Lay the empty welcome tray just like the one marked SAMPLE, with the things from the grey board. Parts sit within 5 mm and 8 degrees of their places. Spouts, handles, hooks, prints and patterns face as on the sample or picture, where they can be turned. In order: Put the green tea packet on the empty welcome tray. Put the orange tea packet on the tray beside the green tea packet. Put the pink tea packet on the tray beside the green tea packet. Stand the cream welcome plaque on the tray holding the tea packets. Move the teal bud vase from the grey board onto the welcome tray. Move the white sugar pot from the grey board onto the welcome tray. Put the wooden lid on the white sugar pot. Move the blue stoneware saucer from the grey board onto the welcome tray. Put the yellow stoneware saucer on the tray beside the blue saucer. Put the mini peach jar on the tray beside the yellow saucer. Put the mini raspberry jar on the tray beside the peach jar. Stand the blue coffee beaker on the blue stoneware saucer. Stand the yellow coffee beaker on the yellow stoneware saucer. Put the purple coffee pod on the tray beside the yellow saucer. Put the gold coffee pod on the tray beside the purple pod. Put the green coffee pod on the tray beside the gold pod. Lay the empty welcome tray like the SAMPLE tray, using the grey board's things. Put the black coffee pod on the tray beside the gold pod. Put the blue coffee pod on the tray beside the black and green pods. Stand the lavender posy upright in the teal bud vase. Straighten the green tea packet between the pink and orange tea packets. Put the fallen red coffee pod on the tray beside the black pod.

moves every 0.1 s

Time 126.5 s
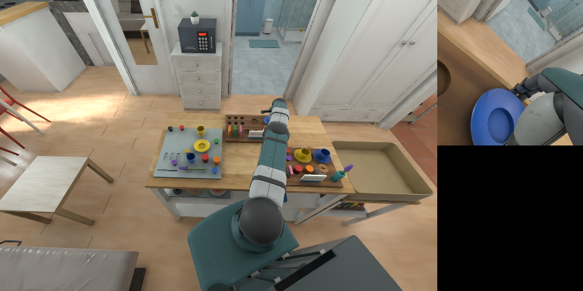C553 R589703460509599492521506598096t515488623i521607624m504606625e553622356 E476553

hold
Ri500498501
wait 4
R500499500
R500492500
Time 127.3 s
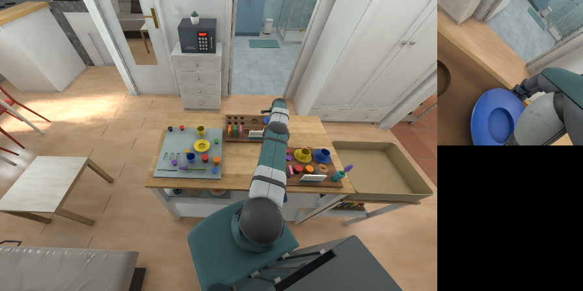C553 R589703460509599492521506598096t515487623i521606624m504606625e553622356 E476553

R499481499
R496466498
R490456496500499500500
R477457489500498500500
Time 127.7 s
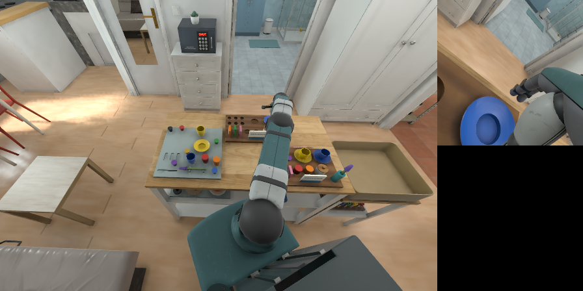C553 R588691459509599493520506598096t515487623i521606624m504606625e553607355 E476553

R463466482501497501500
R453481477501496501500
R448494474500495501500
R446503473500495502500
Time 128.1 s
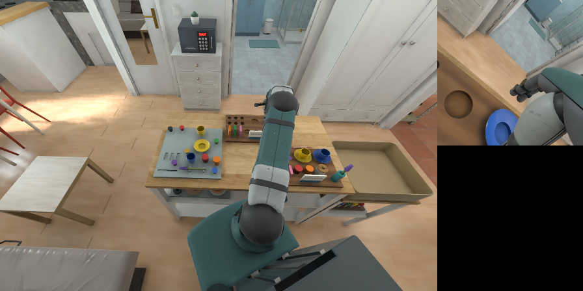C553 R571682451508600495515504599096t515487623i521606624m504606625e545583351 E476553

R446505474500495502500
R446505474500494502500
R446504474500494501500
R446504474500494502500
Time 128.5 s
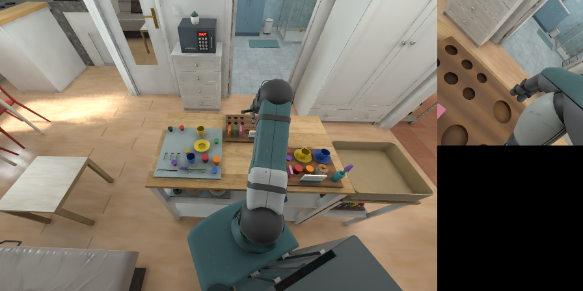C553 R549683440507600497507503600096t515487623i521606624m504606625e536571348 E476553

R445504475500493502500
R445504475500493501500
R445504475501493502500
R445504474501492502500
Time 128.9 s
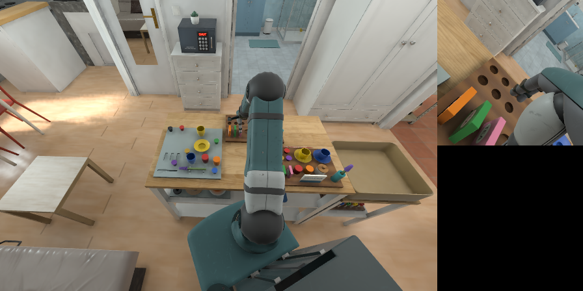C553 R527685430505600498497502600096t515487623i521606624m504606625e527565344 E476553

R445504474500492502500
R445504475500491502500
R445504474500491502500
R445504474500491502500
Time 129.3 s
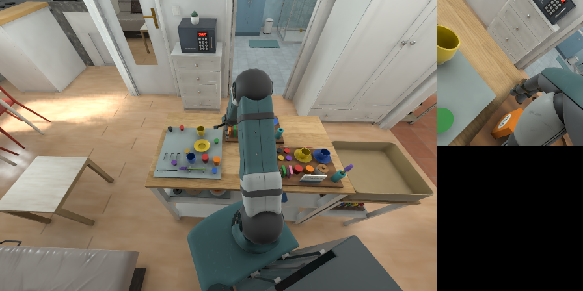C553 R505687419504600500485501599096t515487623i521606624m504606625e517562341 E476553

R445504474500491502500
R444504474500490502500
R445504474500490502500
R448508476500491502500
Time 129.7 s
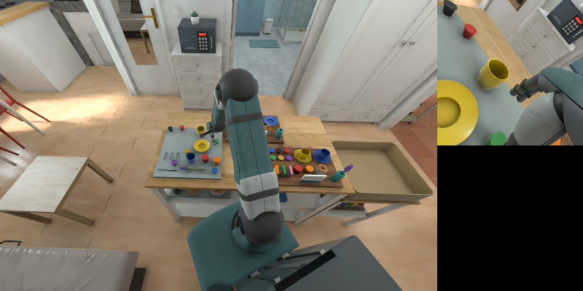C553 R484688409501600501472500596096t515487623i521606624m504606625e507560338 E476553

R455512479500492502500
R470517486500495501500
R485518492500497501500
R494512497
